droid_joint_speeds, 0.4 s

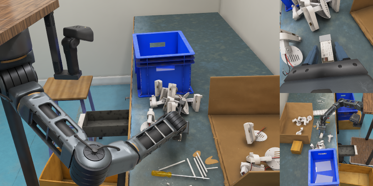R joints 43 71 -99 99 -78 43 -44, 832 227 116, 3 76 -64, 100 -5 0, 54. Torso joints 239. Camera 867 -854 881, -15 87 -48, 99 14 -5

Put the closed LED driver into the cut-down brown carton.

[0.01, -0.02, 0.00, 0.00, 0.01, -0.01, -0.03, 0.43, 0.000]
